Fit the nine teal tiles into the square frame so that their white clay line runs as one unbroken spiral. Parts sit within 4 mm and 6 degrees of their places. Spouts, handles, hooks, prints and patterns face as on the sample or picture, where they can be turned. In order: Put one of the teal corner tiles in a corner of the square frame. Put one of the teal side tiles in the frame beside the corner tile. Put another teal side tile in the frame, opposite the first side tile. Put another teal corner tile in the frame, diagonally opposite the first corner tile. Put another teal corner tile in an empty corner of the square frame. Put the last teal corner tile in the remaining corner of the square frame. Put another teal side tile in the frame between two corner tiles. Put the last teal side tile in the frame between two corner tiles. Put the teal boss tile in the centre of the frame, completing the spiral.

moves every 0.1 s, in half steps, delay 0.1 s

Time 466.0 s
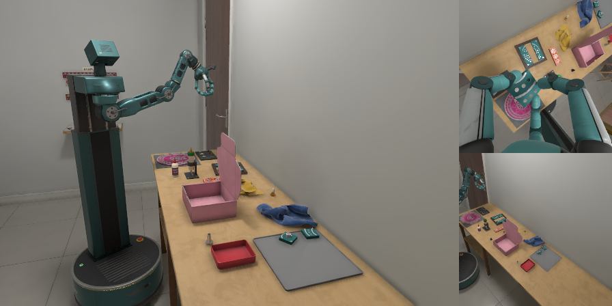C517 R469538704536587466433499426039t500464652i511506645m470517652e407541684

Rm519484491
Rm519484491 B500500500
R511506482498504501500m519484492
R528514454497510500500m519484491
R545532431496516501500m519484491
R553552420492516503500m519484491
R551574421492516506500m519484491
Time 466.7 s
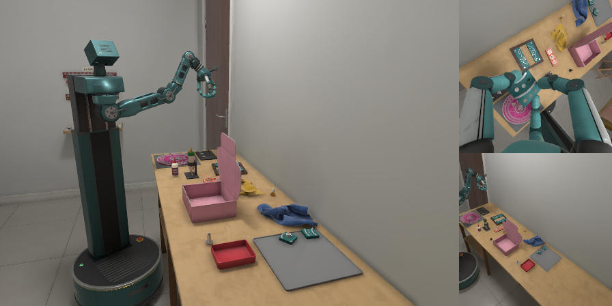C517 R473541696533586462428497430039t500464652i511506645m470517652e411544680

R543590430495514506500m518484491
R535600441496510508500m518484491
R530606447496508508500m518484492
R528612454496506508500m518484492
R524616459496506508500m518484492
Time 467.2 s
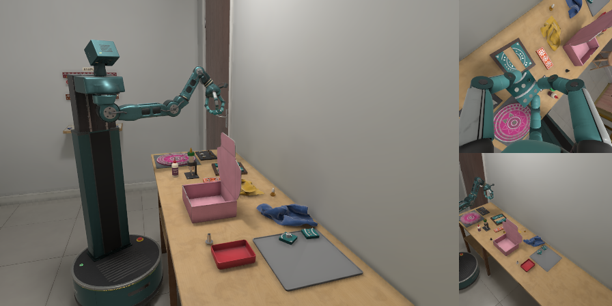C517 R484565678523586455422489439038t500464652i511506645m471517652e419562671

R520616467496504508500m518484492
R518620474496504508500m518484492
R515620476497502510500m518484492
R513622480497502510500m518484492
R511622484494500509500m518484492
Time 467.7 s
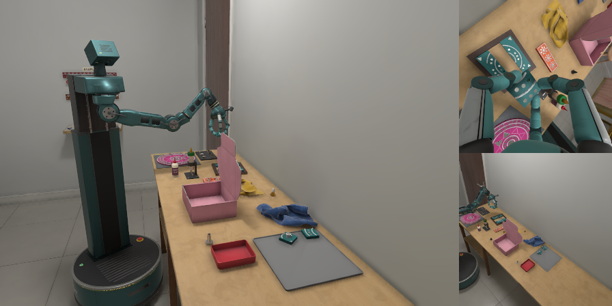C517 R490597669514586451420480443038t500464652i511506645m471517652e419582664

R509622488494500509500m518484492
R507616492494498509500m518484492
R505608494496496508500m518484492
R504590495498496507500m518483492
R502570496498496504500m518483492
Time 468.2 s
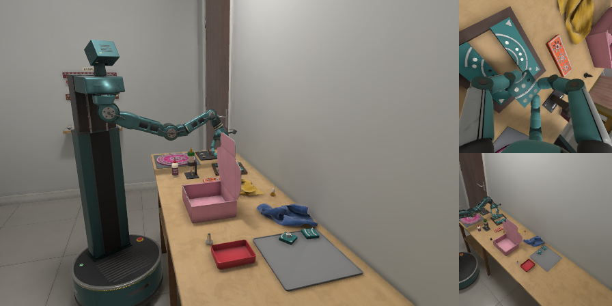C517 R492628666507584447423471443038t500464652i511506645m471517652e417593660

R502544499m518483492
R500524500m518483491
R500510500500500500500m518483491
Rm518483491
R500498500m518483492
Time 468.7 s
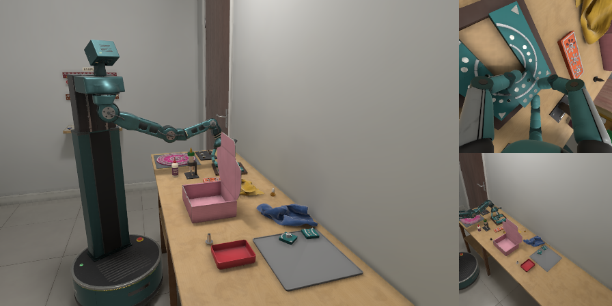C517 R492640665506584446425468443039t500464652i511506645m471517652e416595659

Rm518483492
Rm518483492
Rm518483491
Rm518483491
R500506500501500502500m518483491
R498514501503500500500m518483492
R499514498503500500500m518483492
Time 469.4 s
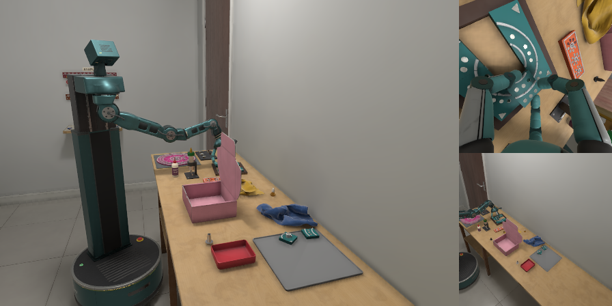C517 R492640665506584446425468442038t500464652i511506645m471517652e416595659

R499510496m518483491
R500504497492500499500m518483491
R498506504482500496500m517483491
R496506505479500496500t501518495m517483492
R496508505485498496500m517483492
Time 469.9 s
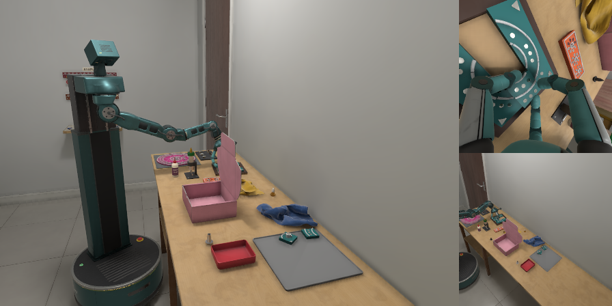C517 R492643665507580440424465445038t500464652i511506645m471517652e415595661

R498504501492498499500m517483492
Rt501518494m517483491
R500498500t501518494m517483491
Rt501518494m517482491
Rt501516495m517486493
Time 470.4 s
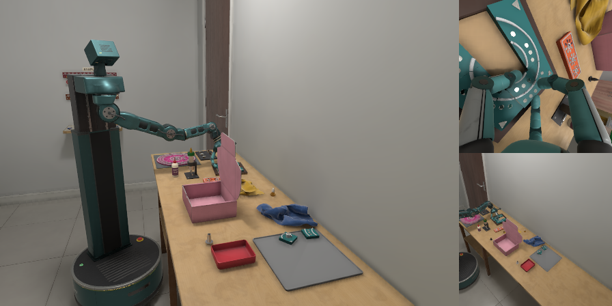C517 R491643666508576436424463446038t500464652i511506645m470517652e415594663

Rt500507498m507493497
Rt500499500m500500501
Rt500499500i501501500m499500500
Rt500498500i502501500m499501500
Rt500498500i503502501m499501500
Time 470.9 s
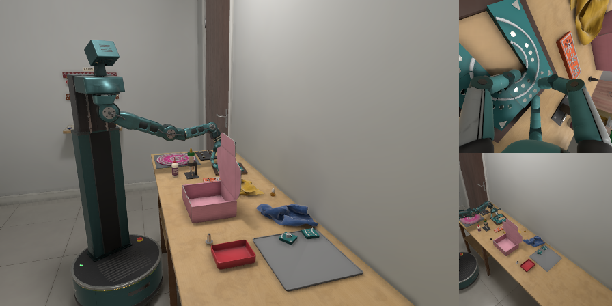C517 R491643666508576436424463446042t500462653i511507645m469518653e415594663

Rt500497500i504502501m497502500
Rt500496500i514508505
Rt500498500i517510506
Rt500501500i516509505m499500500
Ri510506503
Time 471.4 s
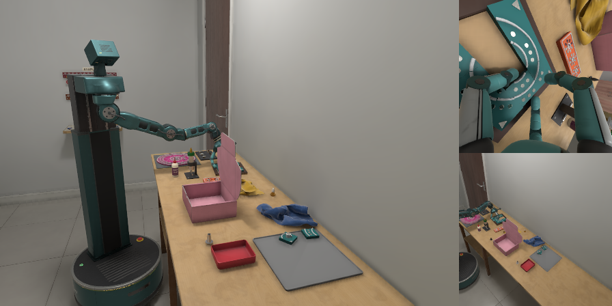C517 R491643666508576436424463446057t500458652i525515650m466520653e415594663

R497500500t500502500i506503502
R492500499
R492496499
R497486500500502500500i501501500
R500462500502504499500
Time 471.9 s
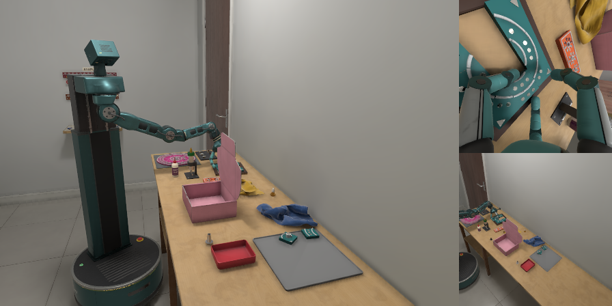C517 R490643665508576436424463446062t500460653i533519653m466520653e414596663

R502432499505506496500i502501500
R500404497510512493500t500498500i502501500m499501500
R502382496516518491500i502501500
R501370494519520488500
R498366491516520488500
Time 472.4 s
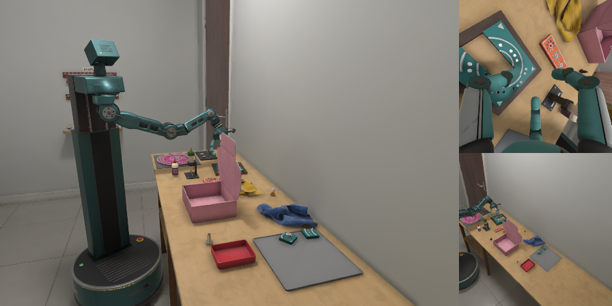C517 R491620665506582443417472451065t500459653i535520653m465520653e416592663

R496368485513522488500
R496368481509522488500
R493368478506522491500
R492370473502522493500
R491374464499524496500
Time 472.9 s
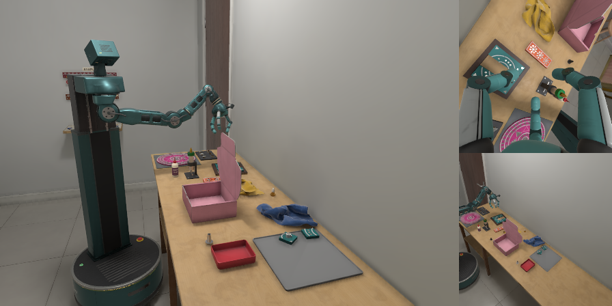C517 R489585661505586450407486466066t500458653i536521653m465520653e422575662

R487376457495524496500
R483384445492526499500
R481390434488528501500
R478408424484528505500
R475428416480528510500
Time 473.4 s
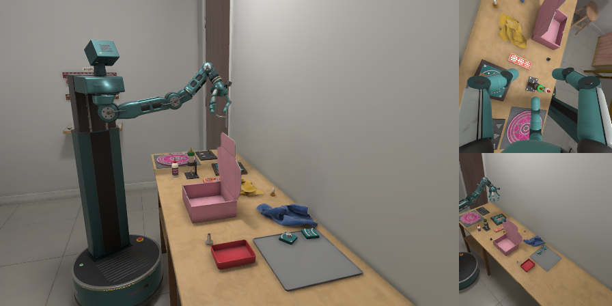C517 R485554647493583444401486490066t500458653i536521653m465520653e424548659

R475456421481526512500
R481474432484522509500
R489490458490512507500
R495496484495504504500
hold
